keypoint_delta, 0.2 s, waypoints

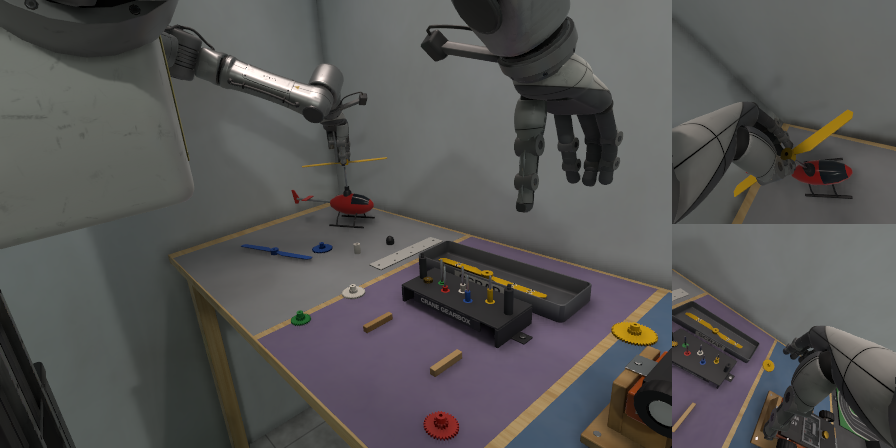R 227 151 464, 0 100 0, 83 0 56, 104, tips 9 -10 133, 25 112 135, 7 113 135, -11 113 131. L -7 236 1168, 0 100 0, -5 0 -100, 15, tips 16 -36 134, 25 -67 135, 7 -66 135, -11 -46 60. Base. Camera 424, -4 34 94, 99 12 0

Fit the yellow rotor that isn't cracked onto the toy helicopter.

R500500500 L500502500501500515499500487t500493498i500504499m500503499r500500500 B500500500
